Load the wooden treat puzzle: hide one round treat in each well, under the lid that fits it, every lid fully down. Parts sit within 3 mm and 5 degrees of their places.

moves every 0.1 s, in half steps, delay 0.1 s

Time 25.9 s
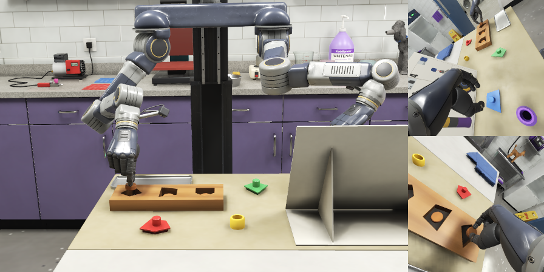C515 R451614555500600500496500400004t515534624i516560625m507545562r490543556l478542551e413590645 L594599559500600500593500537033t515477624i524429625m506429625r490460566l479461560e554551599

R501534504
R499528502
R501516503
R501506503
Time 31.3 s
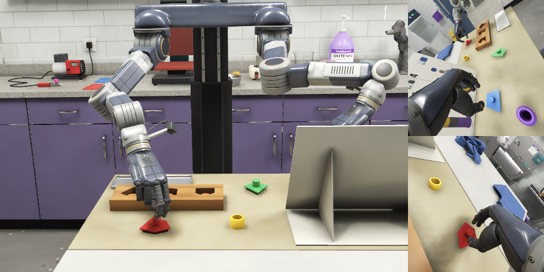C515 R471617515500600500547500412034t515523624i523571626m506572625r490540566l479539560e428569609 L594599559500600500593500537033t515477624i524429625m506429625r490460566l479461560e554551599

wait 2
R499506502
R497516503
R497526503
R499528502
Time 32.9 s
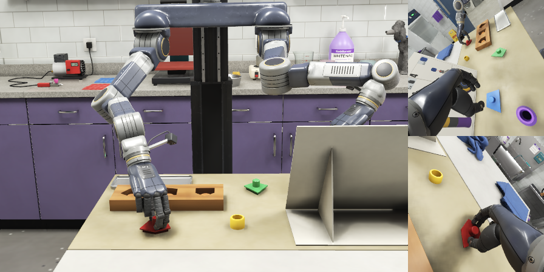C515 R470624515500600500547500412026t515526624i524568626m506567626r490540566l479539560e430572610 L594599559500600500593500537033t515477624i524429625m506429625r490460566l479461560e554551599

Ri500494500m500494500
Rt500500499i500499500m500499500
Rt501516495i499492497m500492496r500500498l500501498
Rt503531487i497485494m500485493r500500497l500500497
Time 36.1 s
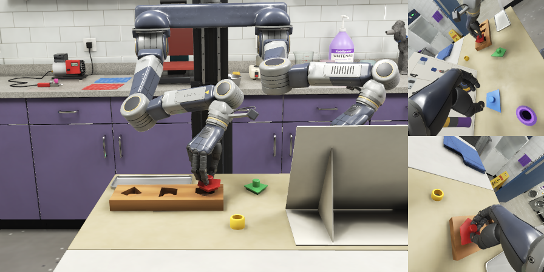C515 R502612553500600500435500424011t514535623i525565626m506557624r490543557l478541552e452578608 L594599559500600500593500537033t515477624i524429625m506429625r490460566l479461560e554551599

R497500503500498500500t501504499r500499500
R490506505500492500500i499495499m500500501l501500501
R482512509500488500500t501503499m500501500r500499502
R485512508l501499502
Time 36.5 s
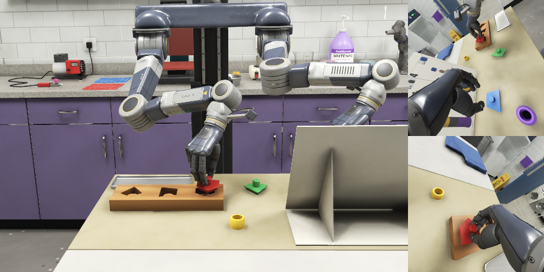C515 R500613554500600501439500421012t514534624i525565626m506558625r490542558l479541552e448579610 L594599559499600500593500537033t515477624i524429625m506429625r490460566l479461560e554551599

R490512505498498499500r500500502
R497514503t501502500i499496499r500500502l500499502
R499514502t501504499e497500501
R499516502t501505499e497498501
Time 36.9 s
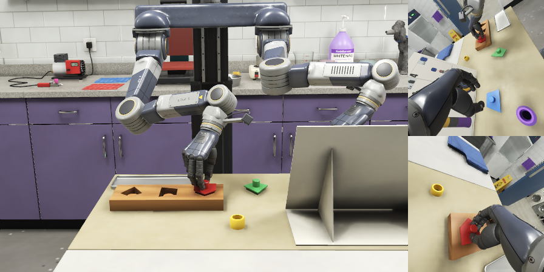C515 R499616554500600499439500420013t514533624i524564626m506558624r490542560l479540555e447581611 L594599559500600500593500537033t515477624i524429625m506429625r490460566l479461560e554551599

R499522502t502506498m500499500
R499530502t502507498i499496499r500500499l500501499
R499530502t502508498m500498500r500501497l500501498
R499530504t503510498i499493498m500497499
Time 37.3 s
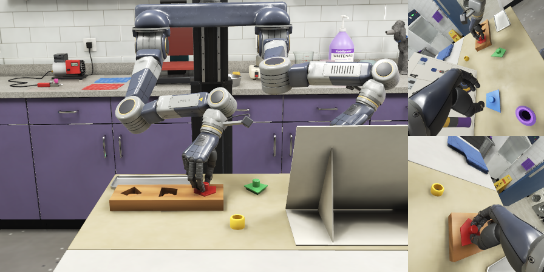C515 R499617554500600498439499421013t513533624i524563626m506558625r490542560l478540554e447581611 L594598560500600500593500537033t515477624i524429625m506429625r490460566l479461560e554551599

Rt503512497i499491498m500496498r500501497l500501498
Rl500501498
Rt503511497i499492498
R501528504t502508498i499494498m500498499
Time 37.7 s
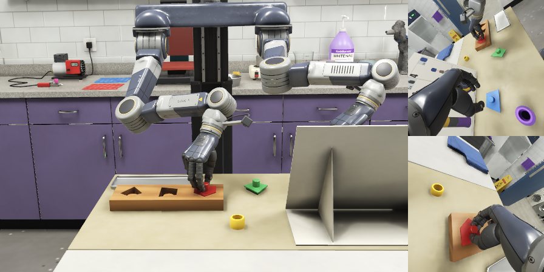C515 R499617554501600498439499421012t513532624i524563626m506557624r490543557l478542551e447581612 L594599560500600500593500537033t515477624i524429625m506429625r490460566l479461560e554551599

R501514504t501503500i500498500m500499500l500500501
R501500504t500499500i500501500m500501500r500500501
R501484504t500498500i500503500m500502500
R501466504t500497500i500504500m500504500
R504454508500498500500t500496500i500504500m500505500
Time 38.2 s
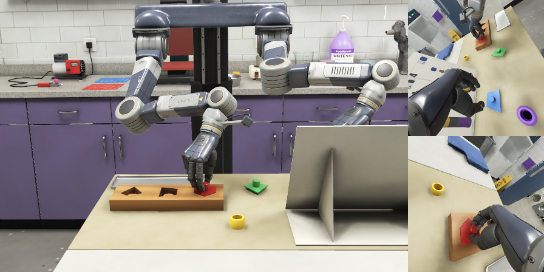C515 R499615554500600500439500420016t513531624i524565626m506559624r490543557l478542552e447580610 L594599559500600500593500537033t515477624i524429625m506429625r490460566l479461560e554551599

R509456510500494500500t501492500i500506500m500511500r500498503l501498503
R513468511500478500500m500510501r500498504l500499503e491484489
R520476511500462500500t502496501r500500504l501498505
R527484515500450500500r500500504l501499504
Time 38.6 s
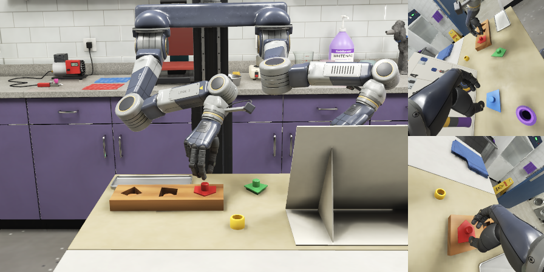C515 R502607556500600500449500414032t514523624i524571626m506570625r490541561l478540555e445577609 L594599559500600500593500537033t515477624i524429625m506429625r490460566l479461560e554551599

R532488519500440500500
R533490520500436500500l500500502
R533492520501436498500r500500502e466494506
R532496519501436498500l500500501
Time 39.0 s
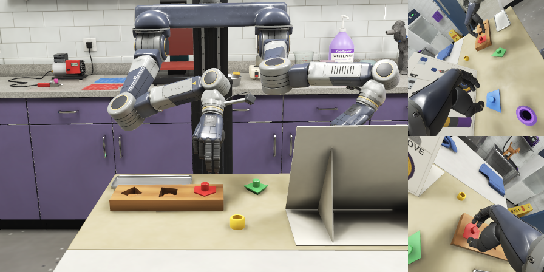C515 R509605559500600500492500400033t515523625i524571626m506571625r490541564l479539559e439577610 L594599559500600500593500537033t515477624i524429625m506429625r490460566l479461560e554551599

R530496518500436500500
R530498518500438500500r500499501
R528498516500438500500e477490501
R528498516501436498500e480486497
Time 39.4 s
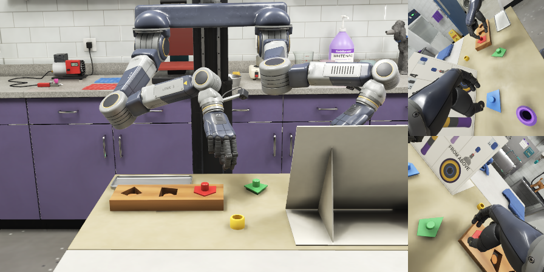C515 R516604563500600500540500408033t515523625i524571626m506571625r490540566l479539559e433575611 L594599559500600500593500537033t515477624i524429625m506429625r490460566l479461560e554551599

R528500516501436498500e486486497
R528500518500436500500
R528500518500436500500
R530502517500436500500
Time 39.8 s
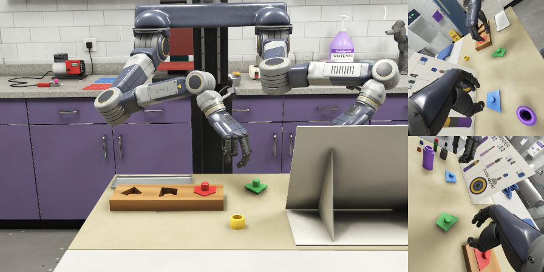C515 R523604567499600500579501438033t515523625i524571626m506571625r490540566l479539559e432572609 L594599559500600500593500537033t515477624i524429625m506429625r490460566l479461560e554551599

R530504517498436499500
R530506518501436498500
R530508518501436498500
R530510518500436500500
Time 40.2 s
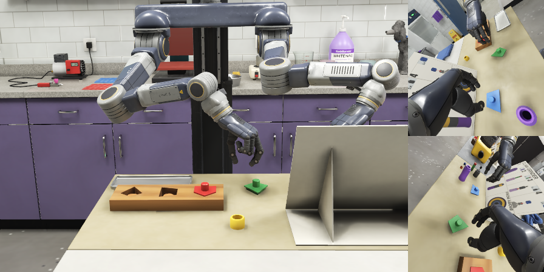C515 R530606570500600501598500482033t515523625i524571626m506571625r490540566l479539559e438570606 L594599559500600500593500537033t515477624i524429625m506429625r490460566l479461560e554551599

R530514518498436499500e549484479
R527522515498438499500e553484480
R521526513500442500500
R513526511500450500500
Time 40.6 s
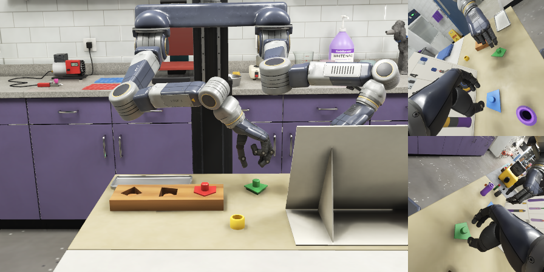C515 R536610573499600500596500529033t515523625i524571626m506571625r490540566l479539559e449567602 L594599559500600500593500537033t515477624i524429625m506429625r490460566l479461560e554551599

R506524506499462497500
R501524503500480500500
R497522501500494500500
R497512503
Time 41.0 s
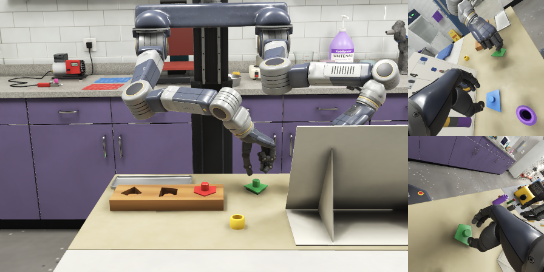C515 R538615574500600501586500551033t515523625i524571626m506571625r490540566l479539559e455567602 L594599559500600500593500537033t515477624i524429625m506429625r490460566l479461560e554551599

hold
hold
R499500502
hold
hold
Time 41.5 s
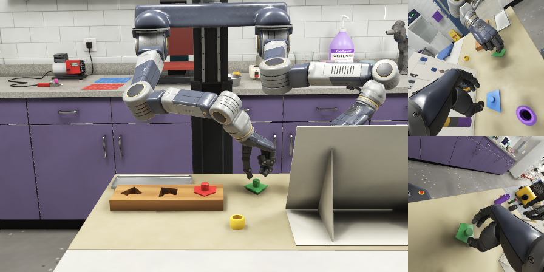C515 R538617574500600500586500551033t515523625i524571626m506571625r490540566l479539559e454568602 L594599559500600500593500537033t515477624i524429625m506429625r490460566l479461560e554551599

hold
hold
R497498501
hold
hold
R497498503
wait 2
R497508503500498500500
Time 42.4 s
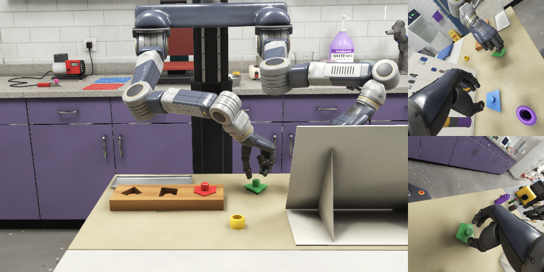C515 R537616574500600500586500551033t515523625i524571626m506571625r490540566l479539559e454568602 L594599559500600500593500537033t515477624i524429625m506429625r490460566l479461560e554551599

R496516505
R498524506
R499528504
R499524502
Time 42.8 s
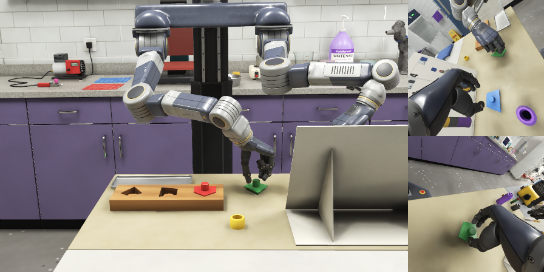C515 R537621575500600500586500551033t515523625i524571626m506571625r490540566l479539559e454569603 L594599559500600500593500537033t515477624i524429625m506429625r490460566l479461560e554551599

R497514501
R497506501
hold
hold
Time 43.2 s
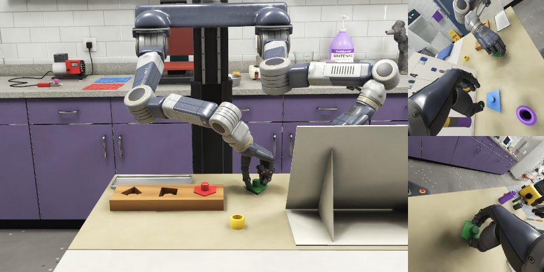C515 R537624574500600500586500551033t515523625i524571626m506571625r490540566l479539559e455571604 L594599559500600500593500537033t515477624i524429625m506429625r490460566l479461560e554551599

Rt500506500i500495500m500496500
Rt500507500i500494500m500495500
Rt500507500m500495500
Rt500501499i499494500m500495500
Ri500495500m500495500
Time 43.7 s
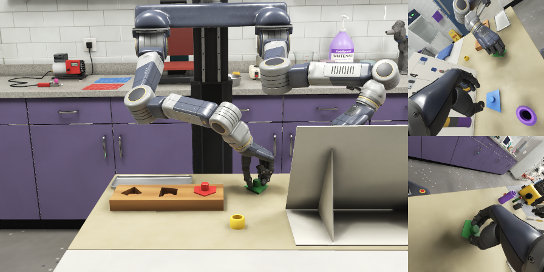C515 R537624574500600500586500551022t515528625i524565626m506565626r490540566l479539559e455571604 L594599559500600500593500537033t515477624i524429625m506429625r490460566l479461560e554551599

Rt501510498i499496499m500497499
Rt501511497m500498498r500500498l500500499
Rt501512497i499497498m500498498l500500498
R499496502i499495498m500495498r500500497
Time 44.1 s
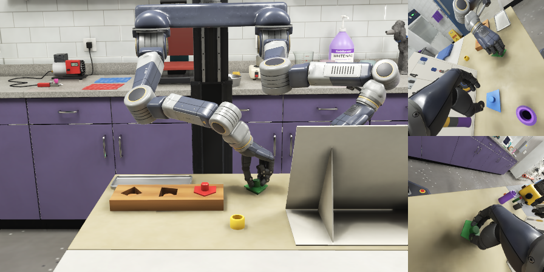C515 R537624574500600500586500551016t515533624i524564625m506564625r491540565l478539559e455571604 L594599559500600500593500537033t515477624i524429625m506429625r490460566l479461560e554551599

R499482502t501509498i499493498m500494498l501501498e498488493
R499466502498502499500t501511497r499501498e493482489
R493458502500510500500t501512497i499493498m500494498l500500498
R487456500500520500500t501514496i499493498r500501499l500500499
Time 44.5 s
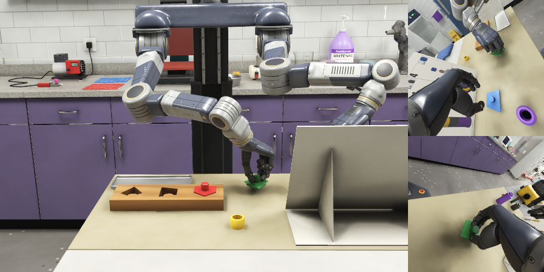C515 R537618574500600500587500549015t515533624i524563625m506563625r490541562l479540556e453569602 L594599559499600500593500537033t515477624i524429625m506429625r490460566l479461560e554551599

R474450495500536500500
R458446492500552500500t501516495i499491497m500492497r500500499l500500499
R446454490500560500500t501517494r500500498
R440466490500564500500t501518494i498490497m500491496e423506527
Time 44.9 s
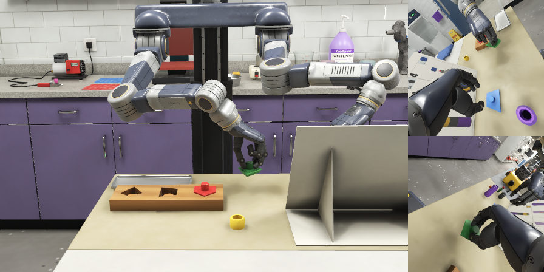C515 R528607572500600500599500515014t515533624i524562625m506563625r490541561l478540555e439570605 L594599559499600500593500537033t515477624i524429625m506429625r490460566l479461560e554551599

R436476489500564500500t501519493i498490497r500501498l501501499e428506531
R437482487500564500500t502520493i498489497m499490496l501501499e438510534
R439488488502564501500t502521492i498489496r500501498l500501498e448514535
R441490488502564501500t502522492i498488496m500489496e457514534
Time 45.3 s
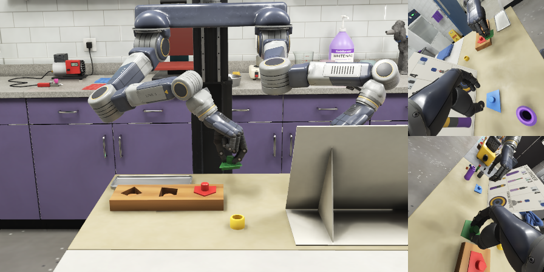C515 R515603569500600500594500466014t515534624i524562625m505562624r490542559l479541554e424572613 L594599559500600500593500537033t515477624i524429625m506429625r490460566l479461560e554551599

R441492488500564500500t503523491m500489495e466514533
R441494488500564500500t503524491i498488496r499501498l500500499e473514531
R441498488500566500500l500501499e480516527
R442500489502566501500t502522492m500490496l500501498
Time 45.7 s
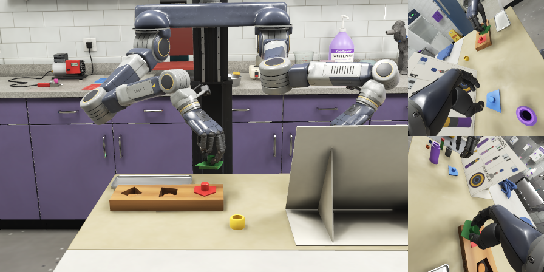C515 R501602566500600500567500425013t515534624i524562625m506562625r490543557l478541552e418575620 L594599559500600500593500537033t515477624i524429625m506429625r490460566l479461560e554551599

R442500489502564501500t502520492i498489496
R441498488499564502500t502519493i498490496m500491496r500500499
R442498489499564502500t502518494i498491497
R442498489500564500500t502517494m500492497e506506502
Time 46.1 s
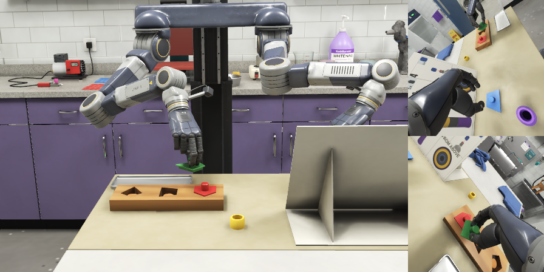C515 R488602563500600500523500403014t515534624i524562625m506562625r490543556l478542551e417579624 L594599559500600500593500537033t515477624i524429625m506429625r490460566l479461560e554551599

R441500488500564500500e507504498
R441502488501564503500e510504495
R439502488502564501500e513504492
R439502488500564500500e513502492
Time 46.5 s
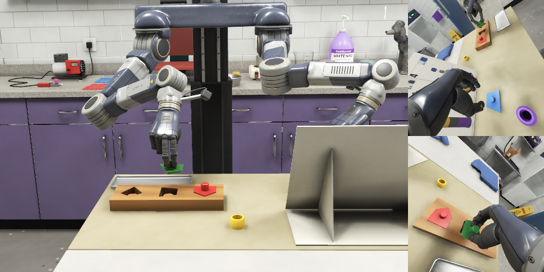C515 R475603560501600500474501403014t515534624i524562625m506563625r490543556l478542551e419581624 L594599559500600500593500537033t515477624i524429625m506429625r490460566l479461560e554551599

R437504487499564502500e514502490
R435506486499564502500e515500488
R433510486500562500500e514500490
R435514486500560500500e513500492
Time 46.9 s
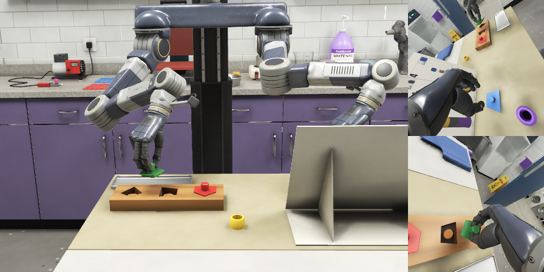C515 R460604556501600500432500427014t515534624i524562625m506563625r490543556l478542551e421581623 L594599559500600500593500537033t515477624i524429625m506429625r490460566l479461560e554551599

R448522491502550501500
R464526494501536503500
R482526498499520502500
R496522501498508499500
